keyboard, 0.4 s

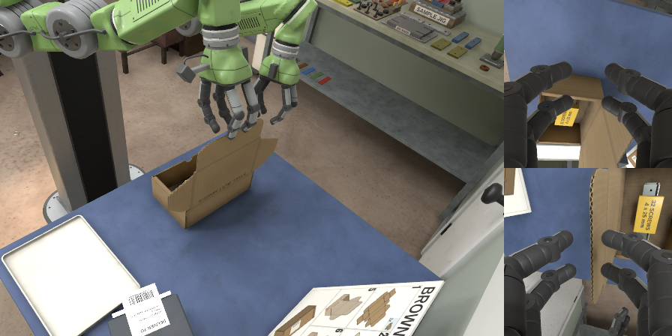R 27 431 530, 21 95 -21, -67 30 68, 26, tips 19 -21 147, 18 21 146, -18 21 147, -18 -21 147. L 130 545 737, -6 97 -24, 85 -8 -52, 30, tips 18 23 147, 18 -23 147, -18 -23 146, -18 23 147. Base. Camera 700, 11 71 70, 99 -16 0

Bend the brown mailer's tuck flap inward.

R> f20 i2 j2 x15 thumb 0 10 0 index 0 -7 0 middle 0 -8 0 ring 0 7 0
